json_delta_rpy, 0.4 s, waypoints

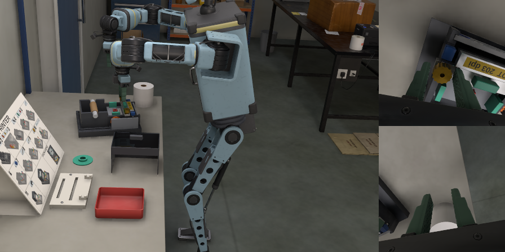R 506 -218 200, 0 0 -100, -5 -100 1, 30. L 423 3 110, -1 0 -100, -33 94 1, 36. Base. Camera 269 2025 959, -8 -90 -44, -100 5 7

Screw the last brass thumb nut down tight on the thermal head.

{"right": {"position": {"x": 0.0, "y": -0.2, "z": 0.2}}, "left": {"position": {"x": -0.1, "y": 0.9, "z": -0.2}, "rotation": {"roll": 0.1, "pitch": -0.6, "yaw": 54.7}}, "base": {"forward": 0.1, "left": 0.0, "turn_left": 0.0}}
